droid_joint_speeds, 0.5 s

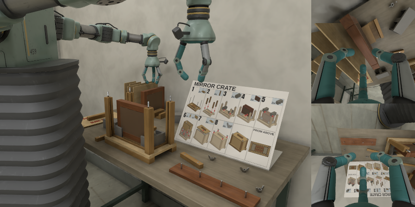R joints 101 17 -93 68 -119 114 84, 596 -92 1160, 0 0 -100, -34 94 0, 41, tips 0 -28 146, 25 14 146, -25 14 147. L joints 81 73 -90 57 -117 98 -83, 434 667 1012, 0 0 -100, 80 -59 0, 48, tips 0 32 146, 27 -16 146, -27 -16 147. Torso joints 486. Base. Camera 508 -770 1261, -4 96 -26, 100 4 -1

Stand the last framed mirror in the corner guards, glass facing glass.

[0.00, 0.00, 0.00, -0.01, 0.00, 0.00, 0.00, 0.71, 0.000, 0.000, 0.000, 0.000, 0.000, 0.000, 0.000, 0.000, 0.000, -0.13, -0.03, 0.02, -0.05, 0.09, -0.13, 0.03, 0.64, 0.000, 0.004, 0.000, 0.005, -0.002, 0.000, -0.003, -0.001, 0.000, 0.000, 0.000, 0.000, 0.000]
